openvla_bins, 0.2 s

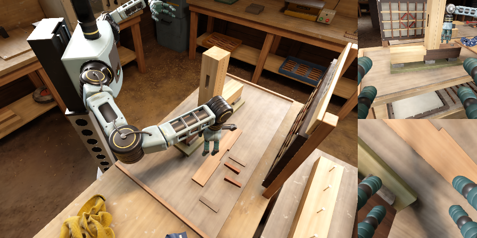R 114 101 818, -8 60 79, 10 80 -60, 73, tips 19 -45 131, 19 45 131, -19 45 131, -19 -45 131. L -79 -602 1149, 52 72 -46, -85 38 -37, 95, tips 19 56 131, 19 -55 131, -19 -55 131, -19 55 131. Base. Camera 807, 0 -66 -75

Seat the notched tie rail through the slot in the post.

145 123 140 126 113 104 168 128 128 128 128 128 128 128 128 128 128 128 128 128 128 128 128 128 128 218 128 128 128 128 128 128 128 128 128 128 128 128 128 128 128
